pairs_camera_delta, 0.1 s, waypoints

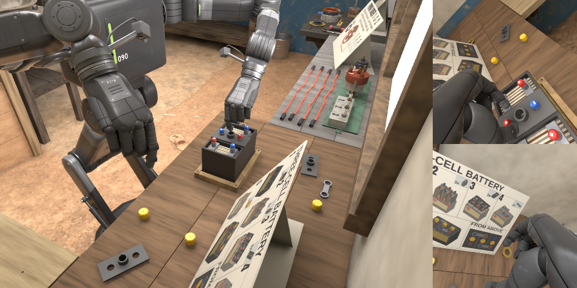R -133 14 541, -1 79 61, 68 45 -58, 39, tips 15 7 125, 15 79 126, 6 44 75, -10 40 66, -21 39 60. L 53 -59 917, -1 80 60, 51 -51 69, 14, tips 16 -27 124, 16 -66 126, 7 -45 63, -10 -43 56, -22 -42 51. Base. Camera 671, 2 -80 -61

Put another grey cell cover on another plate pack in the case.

R: position x=-21 y=+12 z=+10 rotation rx=-0.2 ry=+3.0 rz=+2.6 grip=-10 thumb thumb_x=+0 thumb_y=+9 thumb_z=+0 index index_x=+0 index_y=-4 index_z=+0 middle middle_x=+0 middle_y=+0 middle_z=+0 ring ring_x=+0 ring_y=+0 ring_z=+0 little little_x=+0 little_y=+1 little_z=-1 | L: position x=+31 y=-34 z=-14 rotation rx=+0.3 ry=-3.1 rz=-2.0 grip=+6 thumb thumb_x=+0 thumb_y=+4 thumb_z=+0 index index_x=+0 index_y=-5 index_z=+0 middle middle_x=+0 middle_y=+1 middle_z=+6 ring ring_x=+0 ring_y=+3 ring_z=+5 little little_x=+0 little_y=+1 little_z=+3 | base forward=+0 left=+0 turn_left=+0.0
